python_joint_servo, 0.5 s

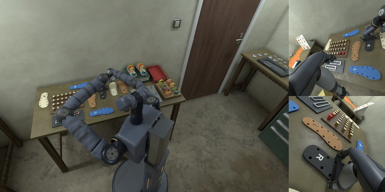R joints 76 38 -73 38 109 -65 -60, 700 -342 -20, 1 1 -100, 62 78 1, 66, tips 15 4 124, 24 83 126, 6 87 125, -10 40 66, -21 39 59. L joints 117 4 -82 94 80 -98 89, 467 -91 259, 0 0 -100, -100 0 0, 96, tips 15 12 123, 21 -106 124, 4 -106 125, -13 -107 122, -28 -104 102. Torso joints 590. Base. Camera -294 505 1143, 36 -61 -70, -84 -54 4
right.servo_j([1.329, 0.660, -1.277, 0.670, 1.901, -1.131, -1.053])
right.gripper.move(0.066)
right.move_thumb(0.015, 0.004, 0.124)
right.move_index(0.024, 0.083, 0.126)
right.move_middle(0.006, 0.087, 0.125)
right.move_ring(-0.010, 0.040, 0.066)
right.move_little(-0.021, 0.039, 0.059)
left.servo_j([2.036, 0.077, -1.435, 1.647, 1.400, -1.705, 1.547])
left.gripper.move(0.096)
left.move_thumb(0.015, 0.012, 0.123)
left.move_index(0.021, -0.106, 0.124)
left.move_middle(0.004, -0.106, 0.125)
left.move_ring(-0.013, -0.107, 0.122)
left.move_little(-0.028, -0.104, 0.102)
torso.move(0.590)
base.move(0.000, 0.000, 0.000)

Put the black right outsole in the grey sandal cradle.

right.servo_j([1.363, 0.677, -1.274, 0.705, 1.883, -1.160, -1.012])
right.gripper.move(0.048)
right.move_thumb(0.016, 0.024, 0.123)
right.move_index(0.024, 0.077, 0.126)
right.move_middle(0.006, 0.080, 0.124)
right.move_ring(-0.010, 0.040, 0.060)
right.move_little(-0.020, 0.040, 0.054)
left.servo_j([2.037, 0.078, -1.434, 1.649, 1.401, -1.706, 1.549])
